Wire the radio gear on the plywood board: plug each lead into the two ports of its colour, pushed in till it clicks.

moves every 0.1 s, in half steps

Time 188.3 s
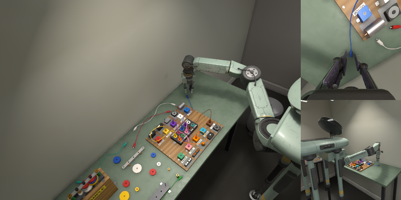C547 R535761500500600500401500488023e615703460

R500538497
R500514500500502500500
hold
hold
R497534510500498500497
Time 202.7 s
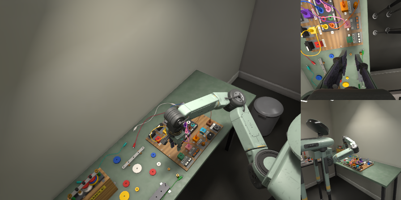C547 R504735376500600501567501425023e580702417

R495500458500406500500e472506496
R495500458498408499500e476498494
R495502458500406500500e476500494
R495500458500406500500e479492491
R495502458500404500500e473500492
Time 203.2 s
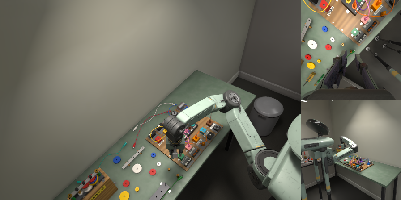C547 R502735365500600501600500499023e573702416

R495502458498408499500e468508493
R493506457498406499500e472502491
R495512458500406500500e471506492
R495518461500406500500e475504493
R495526464499406502500e476510494
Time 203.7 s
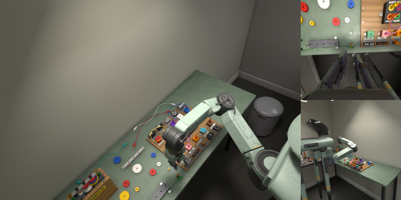C547 R501738355500600500568500574023e565702413

R496534469500408500500e478520498
R498540476500404500500e484518501
R498546483500404500500e485528503
R499550492500406500500e496520505
R499556494500406500500e497526508
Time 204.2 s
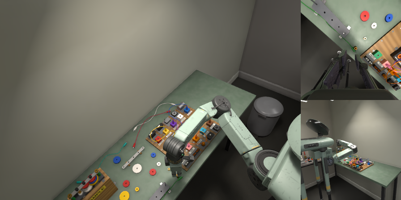C547 R500750350500600501490499600023e561708413

R498556499500408500500e494540511
R500558500500412500500e490558513
R500562500500436500500e494554511
R500554500500468500500
R500536500500486500500
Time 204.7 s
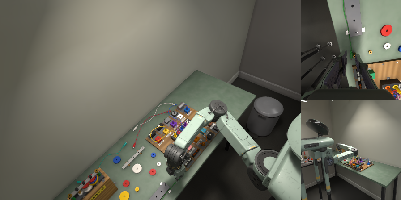C547 R501764350500600500440500580023e560719416

hold
hold
hold
hold
R521510516500504500495
R540522531500506500500
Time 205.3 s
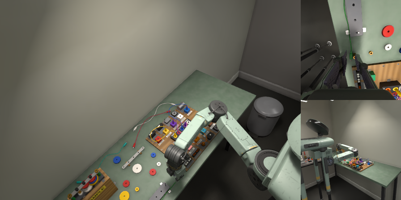C547 R501765351500600500439500580022e561720417

R541544532499508502500
R524560518
R509560507498502499500
R503546502
R503548502499500494492
